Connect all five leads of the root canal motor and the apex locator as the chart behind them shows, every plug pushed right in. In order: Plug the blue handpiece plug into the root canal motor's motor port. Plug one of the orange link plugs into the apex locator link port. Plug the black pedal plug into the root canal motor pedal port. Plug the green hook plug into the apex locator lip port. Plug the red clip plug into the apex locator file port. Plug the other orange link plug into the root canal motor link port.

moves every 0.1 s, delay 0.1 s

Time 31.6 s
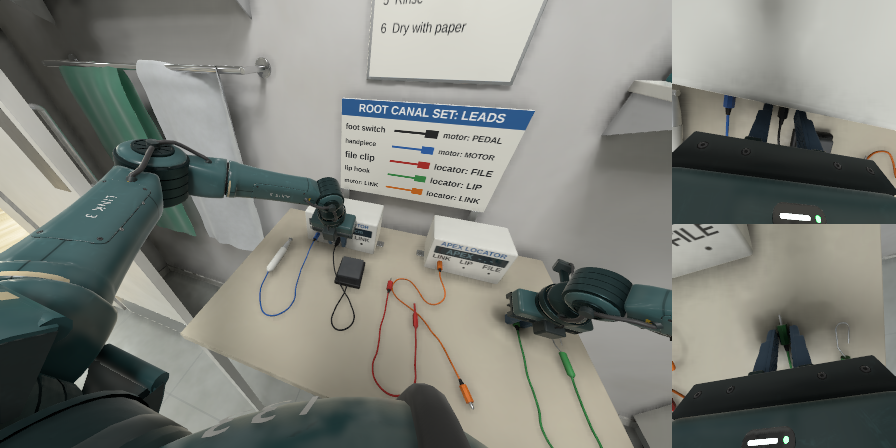C539 R599626318511595530594500466013e625540242 L499620376511595529595499467030e428541332

hold
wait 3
R501492500 L499491497
R500482501 L497480493500499500500
R493471503 L493474487500492500500
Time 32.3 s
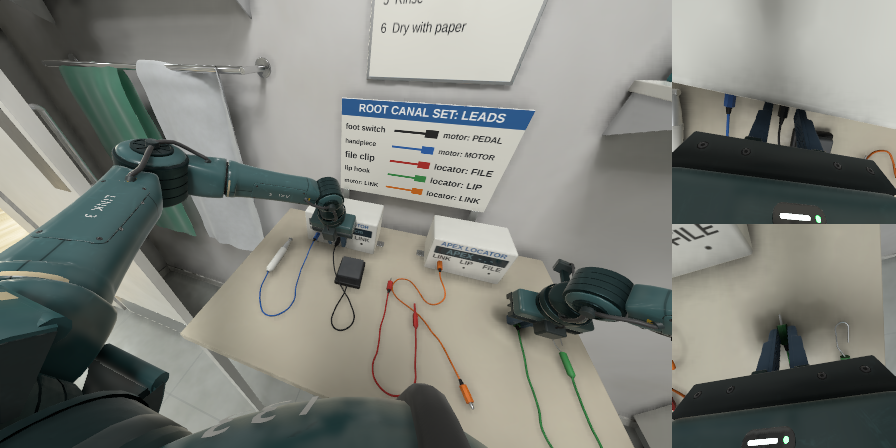C539 R599625318511595530594500467012e625540241 L498618375511595529594499467030e428540332

R485467505 L489475480500483500500
R472476510 L486484476500475500500
R461488515e488491529 L484493474500470500500
R456495517e483492536 L483498474500467500500
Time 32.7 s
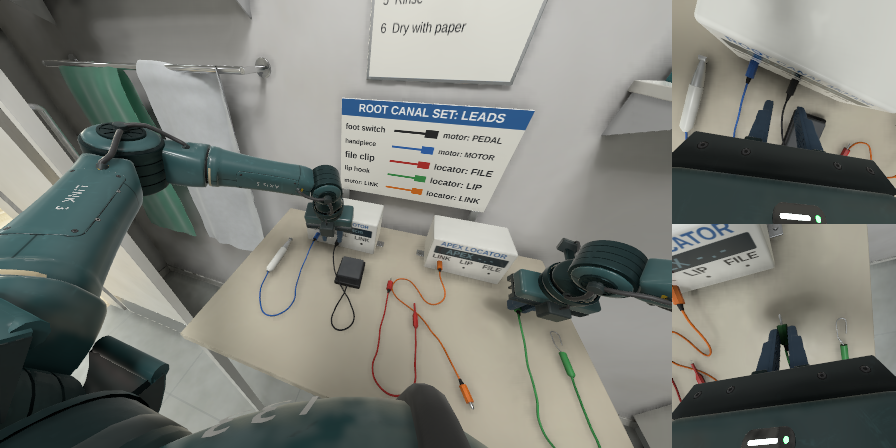C539 R593613321511595530594500466012e624536243 L494608367504595531599499490030e423534330

R458497519 L483497473500466500500e500493499
R470504524 L484497472500467500500
R484512528 L484497471499467500500
R497516528 L484498472499466500500
